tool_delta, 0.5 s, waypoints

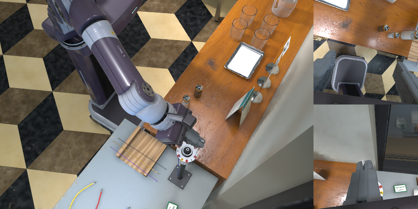R 96 672 227, 67 70 -23, -33 0 -94, 1. L 171 727 885, 12 91 -39, -49 -28 -82, 94. Base. Camera 1170, -2 89 45, 100 2 0

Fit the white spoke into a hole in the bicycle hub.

R440501560500500500500 L500500500500500500500 B500500500
